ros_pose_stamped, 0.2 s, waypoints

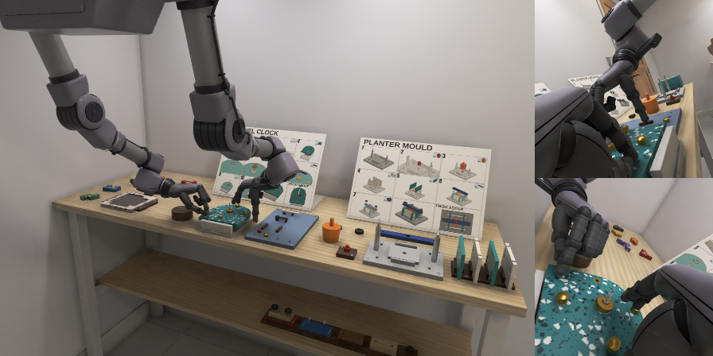R 442 -134 64, 0 24 -97, 50 84 21, 96, tips 15 -12 123, 26 104 125, 5 106 125, -11 40 66, -27 38 59. L 381 -21 54, 1 -65 -76, -43 69 -59, 0, tips 13 -45 120, 21 -51 125, 5 -44 68, -12 -41 60, -27 -38 55. Base. Camera -583 -650 511, 88 38 -28, 40 -92 2
right_pose: {position: {x: 0.4422, y: -0.1337, z: 0.0639}, orientation: {x: -0.257, y: -0.959, z: -0.118, w: 0.030}}
right_gripper: {position: 0.0960}
right_thumb: {thumb_x: 0.0148, thumb_y: -0.0120, thumb_z: 0.1230}
right_index: {index_x: 0.0258, index_y: 0.1041, index_z: 0.1249}
right_middle: {middle_x: 0.0050, middle_y: 0.1064, middle_z: 0.1254}
right_ring: {ring_x: -0.0113, ring_y: 0.0400, ring_z: 0.0659}
right_little: {little_x: -0.0270, little_y: 0.0376, little_z: 0.0593}
left_pose: {position: {x: 0.3807, y: -0.0213, z: 0.0541}, orientation: {x: 0.209, y: -0.915, z: 0.337, w: 0.073}}
left_gripper: {position: 0.0000}
left_thumb: {thumb_x: 0.0133, thumb_y: -0.0446, thumb_z: 0.1204}
left_index: {index_x: 0.0207, index_y: -0.0507, index_z: 0.1251}
left_middle: {middle_x: 0.0050, middle_y: -0.0438, middle_z: 0.0684}
left_ring: {ring_x: -0.0116, ring_y: -0.0414, ring_z: 0.0603}
left_little: {little_x: -0.0273, little_y: -0.0383, little_z: 0.0546}
base: {forward: 0.0000, left: 0.0000, turn_left: 0.000}

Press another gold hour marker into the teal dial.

right_pose: {position: {x: 0.4421, y: -0.1337, z: 0.0638}, orientation: {x: -0.257, y: -0.959, z: -0.118, w: 0.030}}
right_thumb: {thumb_x: 0.0148, thumb_y: -0.0060, thumb_z: 0.1250}
right_index: {index_x: 0.0258, index_y: 0.1021, index_z: 0.1259}
right_middle: {middle_x: 0.0050, middle_y: 0.1044, middle_z: 0.1254}
right_ring: {ring_x: -0.0115, ring_y: 0.0406, ring_z: 0.0653}
right_little: {little_x: -0.0273, little_y: 0.0375, little_z: 0.0594}
left_pose: {position: {x: 0.3808, y: -0.0216, z: 0.0539}, orientation: {x: 0.209, y: -0.915, z: 0.337, w: 0.073}}
left_thumb: {thumb_x: 0.0143, thumb_y: -0.0476, thumb_z: 0.1194}
left_index: {index_x: 0.0197, index_y: -0.0437, index_z: 0.1221}
left_middle: {middle_x: 0.0050, middle_y: -0.0438, middle_z: 0.0655}
left_ring: {ring_x: -0.0115, ring_y: -0.0424, ring_z: 0.0573}
left_little: {little_x: -0.0273, little_y: -0.0393, little_z: 0.0526}
base: {forward: 0.0001, left: 0.0000, turn_left: 0.000}
